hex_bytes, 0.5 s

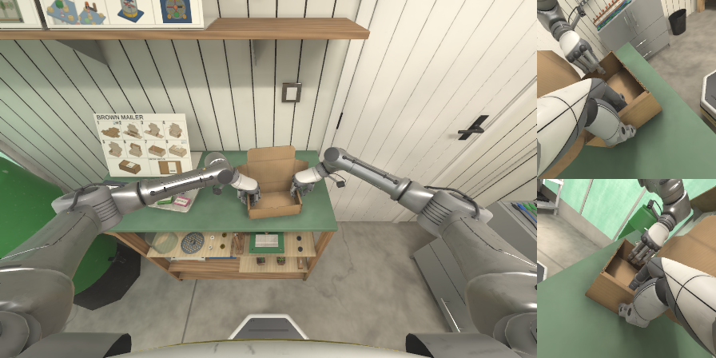R 125 649 485, -17 98 -2, -98 -18 -9, 1, tips 17 39 131, 18 63 133, 7 49 67, -11 47 60. L -83 658 456, -6 100 0, -100 -6 -5, 8, tips 16 -37 134, 26 -62 135, 7 -61 135, -12 -59 130. Base. Head 0 48. Camera 694, 0 75 67, 100 0 0

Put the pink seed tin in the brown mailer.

80588D4D4800800800D527DE74E8257F488A8108027EC87F8017D58737FC836482800800800B437DE8988007F47698017F974F8017FF746815800800800800800
